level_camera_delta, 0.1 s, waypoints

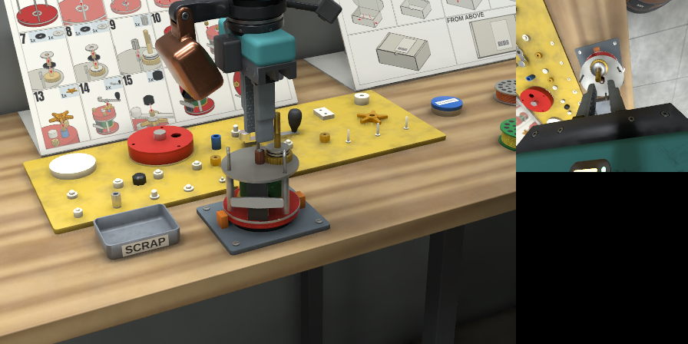R -11 388 880, 0 100 0, 41 0 -91, 22. Base. Camera 515, -1 45 89, 100 3 0

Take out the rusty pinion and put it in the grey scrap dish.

R500526500500499499500 B501501499
